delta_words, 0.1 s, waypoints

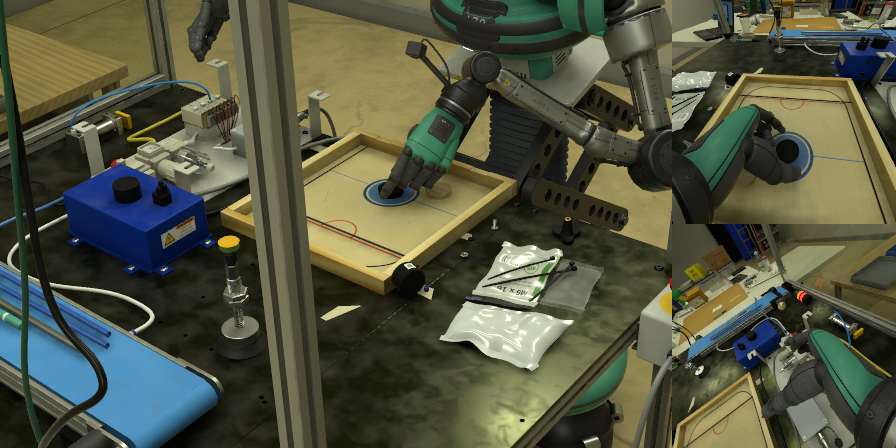R -210 672 1672, 14 56 -81, -99 14 -8, 96, tips 15 -12 123, 21 106 124, 4 106 125, -13 107 122, -28 104 102. L 36 855 1503, -54 83 15, 27 1 96, 40, tips 15 -8 124, 15 -82 125, 6 -43 73, -10 -40 65, -22 -40 58. Camera 1672, -3 53 85, 100 6 0

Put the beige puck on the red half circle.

R right 0 L left 18 up 27 near 26 cw 10 close 1t500498500i500500500m500500500r500500501l501501502
